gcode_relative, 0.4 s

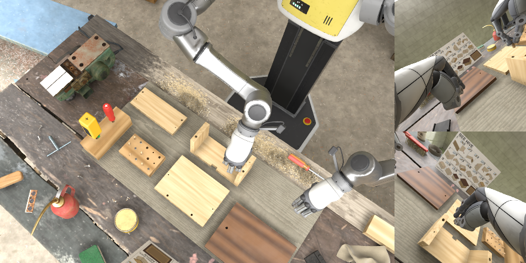R 630 87 982, 0 -1 -100, 99 15 0, 0, tips 17 43 134, 26 57 136, 7 59 135, -11 44 68. L 622 308 975, 29 -18 -94, -91 26 -33, 0, tips 23 -48 87, 18 -52 135, 6 -47 80, -11 -43 72. Base. Camera 999 182 2055, -33 -23 -92, -61 79 2

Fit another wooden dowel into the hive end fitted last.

T1 G91 G1 X-8.1 Y25.2 Z-9.0 A0.4 B-0.1 C0.8 S0.5
